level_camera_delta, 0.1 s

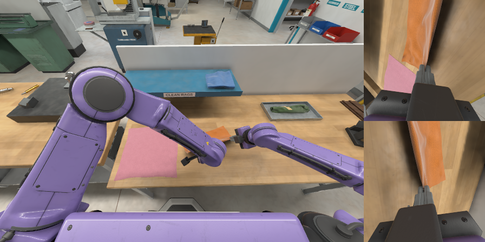R 275 566 324, -14 88 45, -27 -47 84, 2. L 71 565 260, -15 88 44, 27 47 -84, 2. Base. Head 0 52. Camera 636, 0 79 62, 100 0 0

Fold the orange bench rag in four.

R507522477502500501502 L507522478503500501502 B500500500
